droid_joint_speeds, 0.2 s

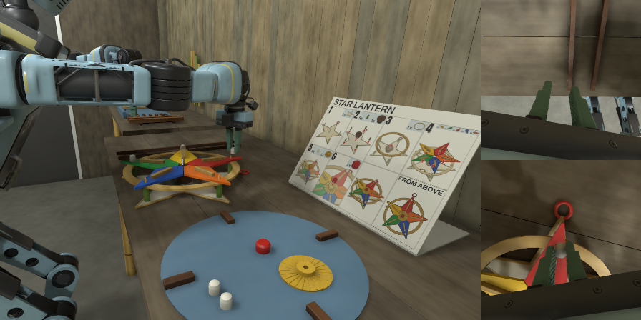R joints 117 7 -86 50 85 -91 13, 649 -77 92, 0 -1 -100, 49 -87 0, 17. L joints 129 74 -90 127 -83 96 -139, 397 337 157, -1 0 -100, -20 -98 0, 28. Torso joints 367. Base. Camera 265 -899 338, 43 85 -30, 90 -44 3

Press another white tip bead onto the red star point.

[-0.02, 0.02, 0.00, 0.10, -0.01, 0.01, 0.08, 1.00, 0.00, 0.00, 0.00, 0.00, 0.00, 0.00, 0.00, 0.75, 0.000, 0.000, 0.000, 0.00]
